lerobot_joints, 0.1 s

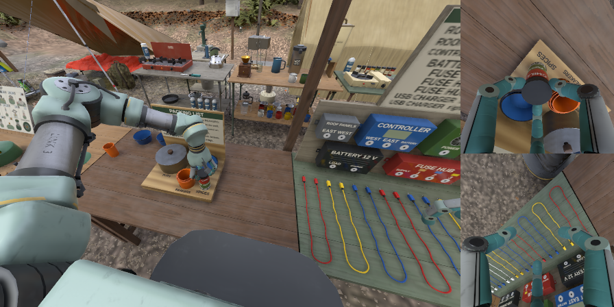R joints 144 -9 121 126 32 59 57, 312 -411 346, 0 0 -100, 94 34 0, 77, tips 0 -47 147, 41 24 146, -40 23 146. L joints 103 39 -126 105 -107 71 -156, 482 226 133, 1 0 -100, -95 32 0, 44, tips 0 30 146, 27 -14 146, -26 -15 146. Torso joints 415. Base. Head 13 45. Camera 105 18 672, 69 15 -71, 22 -98 0
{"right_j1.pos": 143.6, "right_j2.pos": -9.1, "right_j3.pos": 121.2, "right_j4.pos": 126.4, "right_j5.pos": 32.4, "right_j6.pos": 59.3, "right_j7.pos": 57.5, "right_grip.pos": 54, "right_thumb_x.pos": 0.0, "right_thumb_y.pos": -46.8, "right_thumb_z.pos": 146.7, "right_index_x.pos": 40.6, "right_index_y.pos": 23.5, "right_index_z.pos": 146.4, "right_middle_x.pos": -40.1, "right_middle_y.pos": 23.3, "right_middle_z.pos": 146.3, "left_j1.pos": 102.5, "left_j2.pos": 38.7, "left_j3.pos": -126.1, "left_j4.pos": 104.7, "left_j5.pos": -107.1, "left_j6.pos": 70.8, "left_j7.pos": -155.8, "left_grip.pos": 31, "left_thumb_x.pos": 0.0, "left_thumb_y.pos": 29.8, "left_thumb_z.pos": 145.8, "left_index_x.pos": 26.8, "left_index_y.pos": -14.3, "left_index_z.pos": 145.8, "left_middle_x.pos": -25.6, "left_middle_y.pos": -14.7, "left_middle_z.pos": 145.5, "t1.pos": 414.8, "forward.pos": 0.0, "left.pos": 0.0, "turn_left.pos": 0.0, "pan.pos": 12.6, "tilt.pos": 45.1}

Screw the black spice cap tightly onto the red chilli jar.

{"right_j1.pos": 143.6, "right_j2.pos": -9.1, "right_j3.pos": 121.2, "right_j4.pos": 126.4, "right_j5.pos": 32.4, "right_j6.pos": 59.3, "right_j7.pos": 57.5, "right_grip.pos": 55, "right_thumb_x.pos": 0.0, "right_thumb_y.pos": -47.1, "right_thumb_z.pos": 146.7, "right_index_x.pos": 41.3, "right_index_y.pos": 23.3, "right_index_z.pos": 146.4, "right_middle_x.pos": -40.5, "right_middle_y.pos": 23.4, "right_middle_z.pos": 146.3, "left_j1.pos": 102.4, "left_j2.pos": 38.6, "left_j3.pos": -126.4, "left_j4.pos": 104.7, "left_j5.pos": -107.1, "left_j6.pos": 70.6, "left_j7.pos": -157.0, "left_grip.pos": 20, "left_thumb_x.pos": 0.0, "left_thumb_y.pos": 14.9, "left_thumb_z.pos": 140.8, "left_index_x.pos": 11.2, "left_index_y.pos": -3.0, "left_index_z.pos": 139.6, "left_middle_x.pos": -9.0, "left_middle_y.pos": -4.2, "left_middle_z.pos": 138.1, "t1.pos": 414.7, "forward.pos": 0.0, "left.pos": -0.1, "turn_left.pos": 0.0, "pan.pos": 12.4, "tilt.pos": 45.1}
